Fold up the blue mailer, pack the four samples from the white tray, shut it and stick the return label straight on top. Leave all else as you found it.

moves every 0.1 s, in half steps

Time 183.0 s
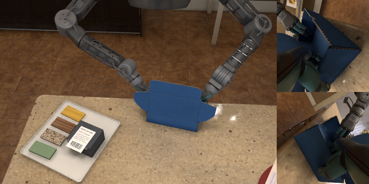C548 R510774478495587450599499489004t516541623i524562624m507559624r490543556e417699546 L567774463502577437598486485040t515476624i524418625m506424626r490460566e644715556

L504504498497496494500t500497500
L502502500t500497500
Lt500497500m500501500
L502502500500502502500t500497500
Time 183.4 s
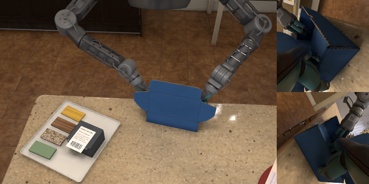C548 R510774478495587450599499489004t516541623i524562624m507559624r490543556e417699546 L568774463505577436598483487037t515472624i524418626m507424626r490460566e644715556

L508498499503506508500t500497500
L514494497505510514500t500497500
L516492497506514518500i500500499
L510494497506516520500t500498500i500500499m500502499
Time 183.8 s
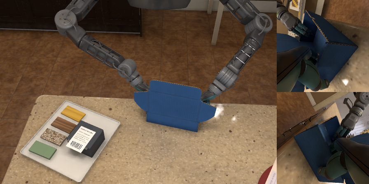C548 R510774478495587450599499489004t516542623i524562624m507559624r490543556e417699546 L570774463495578438598491481034t515469624i524417626m507422626r490460566e645715557

L506498497506518520500t500498500
L502498498506518520500t500502500i500501500
L504500500506516520500t501492497i499507500m500507498r500500499
L502500500506516522500t502479491i499514499m499514496r500500497
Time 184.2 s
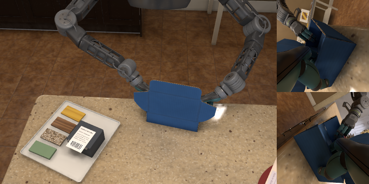C548 R510774478495587450599499489004t516541623i524562624m507559624r490543556e417699546 L570773463477579443595505469032t516467624i524417625m507423625r490460566e643717557

L502502500506516522500t504467483i498521497m499520493
L502500498504516520500t504470484i499518497m499518494r500500497
L498500500503510514500t503476488i499513498r500500497
Lt504473486i499514497m500516494
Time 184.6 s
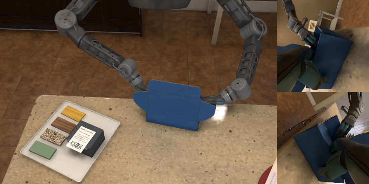C548 R510774478495587450599499489004t516541623i524561624m507559624r490543556e416699546 L570773462462576448590518461015t516457620i523426625m506429624r490459562e640721556

Lm500517494r500500497
L494500503500502500500
L492500503r500499497
hold
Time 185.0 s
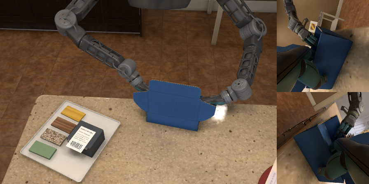C548 R510774478495587450599499489004t516541623i524561624m507559624r490543556e416699546 L570773462462576448590518460014t516457621i523426625m507430625r490459559e639721556

L494502503499494494500
L494502503496486482500r500499498
L496502502494478472500
L498500500491476469500e530464501
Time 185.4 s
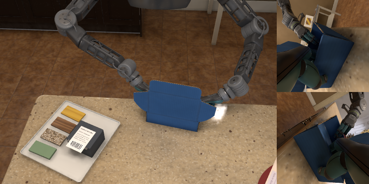C548 R510774478495587450599499489004t516541623i524561624m507559624r490543556e416699546 L570774462474579444594508467015t516458621i523426625m507430624r490458556e642718557

L502500500492480477500t503470484i499517496m499519493r500499500
L508500497495488486500
L510500497500500500500t504468482i499515496
L508502495503512514500
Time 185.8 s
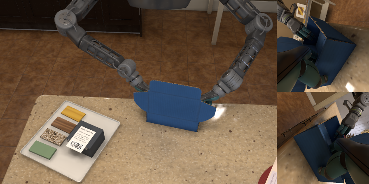C548 R510774478495587450599499489004t516541623i524562624m507559624r490543556e417699546 L570773463485579440597498474015t516458622i523427624m507430624r490457556e645715557

L504504496506520526500
L498504498509524529500
L494504503506520526500
hold
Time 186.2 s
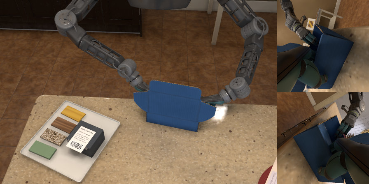C548 R510774478495587450599499489004t516541623i524561624m507559624r490543556e416699546 L570774462464577447591516462013t517457622i523428624m506431625r490457556e640720556

L490502505501504506500
hold
Rt501519492m498488495 Lt503471483i499509498m499515494
hold
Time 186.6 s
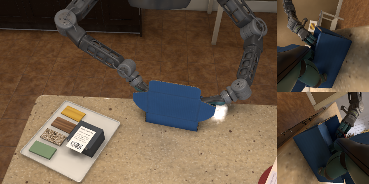C548 R509774478495587450599499489004t516541623i524561624m506558624r490543556e416699546 L570774462462576448590518461004t516454621i523435623m506436623r490457556e640720556

Rt500517493i499494497m499489495 L488500503502500500500t503474486i499507499m499514494
Rt500514494i499495498m500491496 L488498505503496494500t502480491i500503500m500510496
Rt500513496i499497499m500493497 L487498507507490485500t501484493i500501500m500508497
Rt500511496 L487498509508488481500t500487494i501499500m500507497
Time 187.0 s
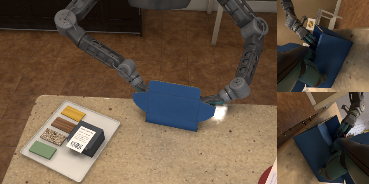C548 R509774478495587450599499489005t515540623i524561623m505558624r490543556e416699546 L570774463468579448592514464005t516455622i523435624m506436624r490457556e641719556

Rt500511496i500498499m500494497 L487496509508486479500t500489495i500498500m500505498
Rt500510496 L487496507508486479500t500490496i500497501
Rt500510497i500499500m501495498 L489498507508486479500t501491496i499500500m500503499
L490506505i500501500m500502500
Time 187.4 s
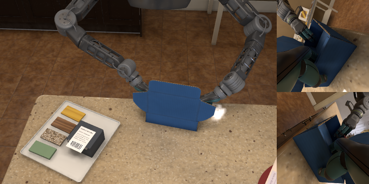C548 R509774478495587450599499489005t515539623i524561623m505558624r490543555e416699546 L570773463485585450597501474007t515457623i523432624m506436623r490457556e643714554

Rt500509497 L492514505504496496500i500501500m500501500
L492520505t501488496i500501500m500502500
L492522505t502490497
L493522507t503491497
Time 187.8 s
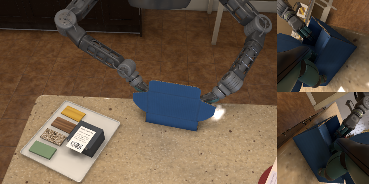C548 R509774478495587450599500489005t515539624i524561624m506558624r490543555e416699546 L570774463488586450597500476006t514456622i523434624m506436624r490457556e643714553

Lm500504499
hold
hold
hold
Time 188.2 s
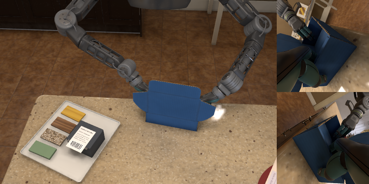C548 R509774478495587450599499489005t515539624i524561624m506558624r490543555e416699546 L570774463488586450597500476007t514457623i523434624m506437624r490457555e643715553

L495528507t502492497i501499500m500502499
L495536507t502493498i501498500
L495542507t502494499m500501500
L495546507t502494498i500498500e488508495
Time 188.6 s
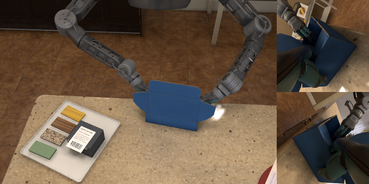C548 R509774478495587450599500489005t515539624i524561624m506558624r490543555e416699546 L569775463487585449597500476009t514459623i523432624m507437623r490457554e642715554

L497548508t502494498
Li500499501m500499501
Lt501493498i500499501m500499500
Lt501493498
Lt501494498
hold
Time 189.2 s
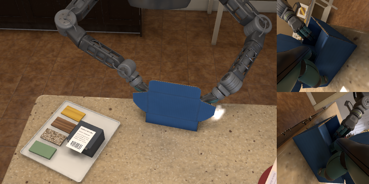C548 R509774478495587450599500489006t515539624i524561624m506558624r490543555e416699546 L569775463487585449597501476012t515461624i523430625m507437624r490457553e643714553

Rt501509497m499496498 Lr500500504
hold
hold
Rt501510497
Rm500497499
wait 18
L501536510
L501524510
L499514510
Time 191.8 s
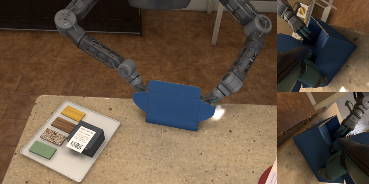C548 R509774478495587450599500489005t515539624i524561624m505558624r490543556e416699546 L569775463487585450597500476011t515460624i523430625m507437624r490457554e643714553

L497504510
L497502508
hold
hold
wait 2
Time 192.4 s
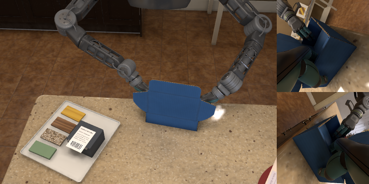C548 R509774478495587450599500489005t515539624i524561624m505559624r490543556e416698546 L569775464488586451597500476011t514460624i523430625m507437624r490457557e643714553

hold
hold
hold
hold
hold
hold
hold
hold
hold
hold
hold
hold
hold
hold
hold
hold
hold
hold
hold
hold
hold
hold
hold
hold
hold
hold
hold
hold
hold
hold
hold
hold
hold
hold
hold
hold
hold
hold
hold
hold
hold
hold
hold
hold
Rm501496499
hold
hold
Ri499498499m500496498
hold
hold
hold
hold
hold
hold
hold
hold
hold
hold
hold
hold
hold
hold
hold
hold
hold
hold
hold
hold
hold
hold
Rt502510497i500499500
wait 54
Ri501500500m499495498
hold
hold
Rm500496498
hold
hold
hold
hold
hold
hold
hold
Ri499499500
hold
hold
hold
hold
hold
hold
hold
hold
hold
hold
hold
hold
Rm500496499
hold
hold
hold
Rm500496498
hold
hold
hold
hold
hold
hold
hold
hold
hold
hold
hold
hold
hold
hold
hold
hold
hold
hold
hold
hold
hold
hold
hold
hold
hold
hold
Rt502513495i500498499m500495498 Lt501492498i500501500m500501500r500501501
R500506504t503522491i499493498m500491496 L497504506t502483494i499506499m499505499
R500506502500492500500t504523489i499493497m499490495 L498504518500492500500t504474488i499510497m499509496
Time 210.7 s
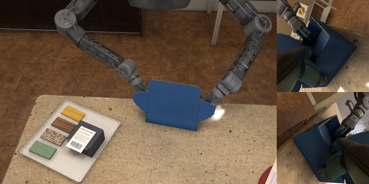C548 R509774478495587450599500489005t515540623i523561624m506559624r490543556e416698546 L569775464488586451597500476009t514459624i523432625m506438624r490458557e643714553

R498506500500484500500t504524489i499492497m499489495 L499504532500484500500i499509497m499509496r500500499
R498506498500478500500 L498504544502480500500t504474488i500506498m500510496r500499499
R498506496500480500500e517448470 L498504542502480500500m500510496
R500506496500486500500 L497504528r500500499
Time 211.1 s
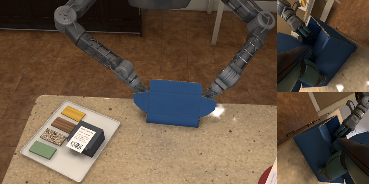C548 R509774477500586450600500501004t516540623i523560623m505558624r490543556e417691543 L570775470495586450599499488004t514457624i523438623m506438624r490457557e648712558

L495504516
R502504500
L497504506502500502500
hold
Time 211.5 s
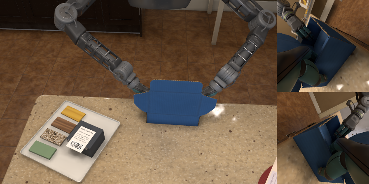C548 R508774477502586450600500504004t516540623i523560623m505558624r490543556e418688541 L570775471496586450599499490004t515457624i523438623m506438624r490457556e649711559

hold
B503500500
B512500500
Rt502523490i499493498 B526500500
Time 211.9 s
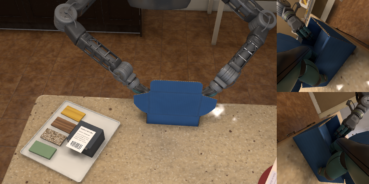C548 R508774475502586450600500504004t516540623i523560623m505558624r490543555e418688540 L570775470496586450599499490004t515457624i523438623m506438624r490457556e649711557

B541500499
B553500499
B561500499
B566500500
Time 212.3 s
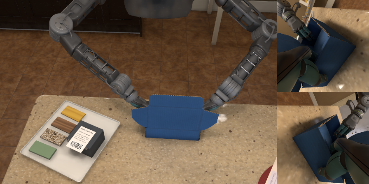C548 R506774453502586450600500504004t515540623i523560624m505558624r490543556e416688521 L568775448496586450599499490004t515457624i523437623m506438624r490457556e647711538

B567500500
B565500500
B559500499
B549500499
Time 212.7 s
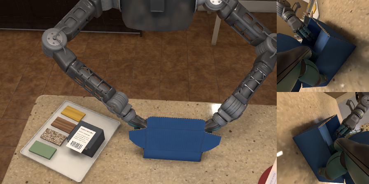C548 R504774427501586450600500503004t515540623i523560624m505558624r490543556e414688495 L566775422496586450599499490004t515457624i523437623m506438624r490457556e645711512

B537500499
B524500500
hold
hold
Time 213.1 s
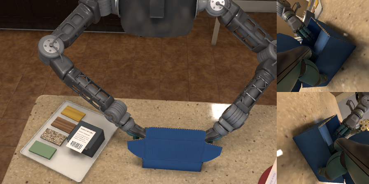C548 R503774418501586450600500503004t515540623i523560624m505558624r490543556e413688484 L565775413496586450599499490004t515457624i523437623m507438624r490457556e644711501

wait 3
Rt502522490 Lt503476489
Rt501511496i500497499m500495498 Lt501488495i499502499m500505498
Rt500499500i500501500m500501500 Lt500501500i500499500m500499500
Rt500498500i500503500m500502500 L496504504t500502500i500498500m500498500
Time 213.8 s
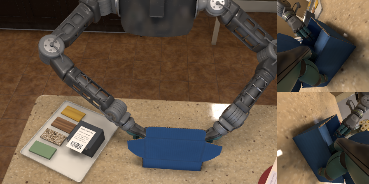C548 R503774419502586450600500503006t515539624i523561624m505559624r490543556e413688484 L565775414495586450599499490006t515458624i523437623m507438624r490457556e644711501

Rt500496500i500504500m500504500 Lt500504500i501496500m500496500
Rt500485500i500512501m500512500r500498503 Lt500518500i501487502m500488501r500502503
Rt501478500i500513501m500514501r500499505 Lt501525499i500486502m500488501r500501505
Rt500484500i500508501m501511501r501497507 Lt500519500i500492501m500493501r500503507
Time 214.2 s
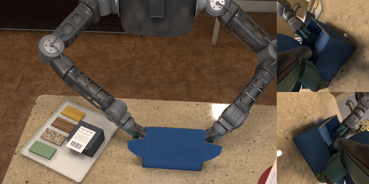C548 R503774419502586450600500503031t515525624i523572625m505570625r490542557e413688484 L564775414495587450599500490033t515474624i524425625m507427625r490458558e644711501

Rt500493501r500499510 Lt500508500i500501500r500501509
R500506502 L500504502500500500500i500503500r500500508
R500508502502500500500t500501500r500501509 Lt500499500i500502500r500499508
Rr500501508 Lr500500507
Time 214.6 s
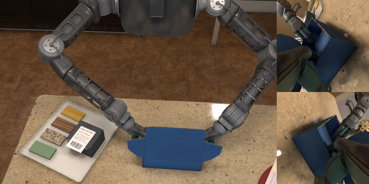C548 R503774419502586449600499503042t515518625i523574625m506575625r490540564e413688484 L564774414495586450599500490042t515482624i524425625m507425625r490460565e644711501

Ri500501500r500501508 Lr500500507
hold
hold
R503508506t500498500i500501500m500502500 L500506502500500498500t500501500i500498500m500498500
R503488512496506504500t500490500i500510500m500510500e486526517 L499488508496498498500t500510500i500489500m500489500r500499504
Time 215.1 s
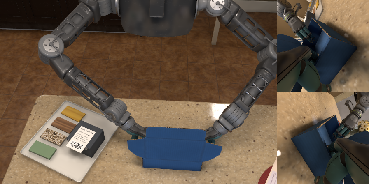C548 R503773419503586449600499503042t515518624i523576625m506575625r490540567e413688484 L564774414495586449599500490042t515482624i524425625m507425625r490461568e644711501

R504466518490512505500m500510500e471540533 L499466512490496497500
R504446520484516505500r500501500e468542539 L500448516486494497500r500499499
R498432518486522503500r500500495 L503432516484490498500r500500496
R490426521490530499500 L508420519486488499500r500500495
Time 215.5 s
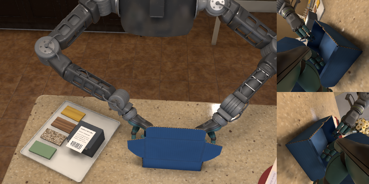C548 R503764423494582443600502493061t515509624i523585625m506585625r490541570e407695491 L565765417499581442600497494062t515492624i524415625m507414625r490460569e649706505

R480438524497534490500r500499496 L518424520495482507500
R472458523504532484500 L530442519509476515500
R467476517510530481500 L540458514520474520500
R467484517514528479500 L543466512522474520500
